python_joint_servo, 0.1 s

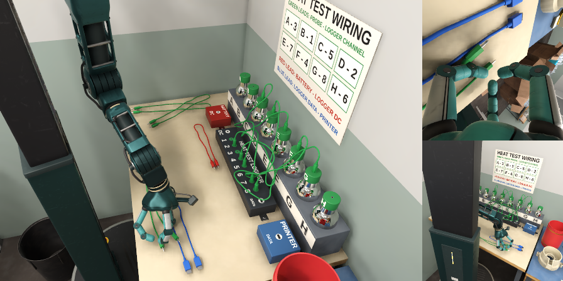R joints 86 -17 88 12 -60 53, 61 -274 21, -37 -54 -76, -74 -33 59, 20, tips 0 -18 136, 16 9 136, -16 9 137. Torso joints 837. Base. Camera -55 -745 797, 39 65 -65, 86 -51 1
arm.servo_j([1.495, -0.289, 1.540, 0.206, -1.044, 0.925])
arm.gripper.move(0.020)
arm.move_thumb(0.000, -0.018, 0.136)
arm.move_index(0.016, 0.009, 0.136)
arm.move_middle(-0.016, 0.009, 0.137)
torso.move(0.837)
base.move(0.000, 0.000, 0.000)

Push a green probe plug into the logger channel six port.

arm.servo_j([1.733, -0.297, 1.517, 0.455, -1.095, 0.593])
arm.move_thumb(0.000, -0.018, 0.137)
arm.move_index(0.016, 0.009, 0.137)
arm.move_middle(-0.015, 0.009, 0.137)
